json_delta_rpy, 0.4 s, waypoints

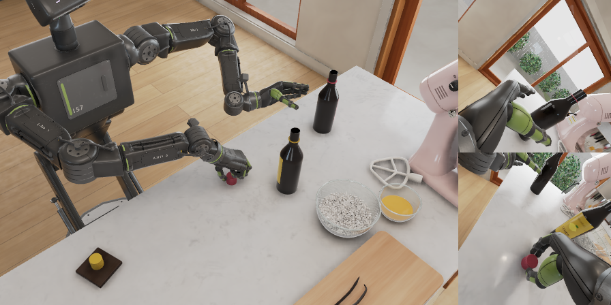R 483 222 30, -1 0 -100, 34 94 0, 32, tips 16 26 123, 23 73 125, 6 73 124, -10 40 65, -22 39 58. L 422 576 115, 90 44 0, 44 -90 -1, 96, tips 15 10 124, 21 -99 126, 4 -104 125, -13 -105 122, -28 -103 103. Camera 1150 -375 1044, -53 46 -71, 65 76 1

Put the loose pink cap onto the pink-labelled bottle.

{"right": {"position": {"x": 0.0, "y": -0.3, "z": -12.6}, "rotation": {"roll": 0.0, "pitch": -0.2, "yaw": 0.0}, "grip": 0.44, "thumb": {"thumb_x": -0.2, "thumb_y": -7.7, "thumb_z": 1.3}, "index": {"index_x": 0.5, "index_y": 2.9, "index_z": 1.1}, "middle": {"middle_x": 0.5, "middle_y": 1.5, "middle_z": 0.7}, "ring": {"ring_x": -0.2, "ring_y": 0.1, "ring_z": 0.8}, "little": {"little_x": 0.1, "little_y": 0.1, "little_z": 1.6}}, "left": {"position": {"x": -0.2, "y": -0.3, "z": 0.2}, "index": {"index_x": 0.2, "index_y": -4.7, "index_z": -1.4}, "middle": {"middle_x": 0.0, "middle_y": 0.2, "middle_z": 0.0}, "little": {"little_x": -0.2, "little_y": -0.3, "little_z": 0.1}}}
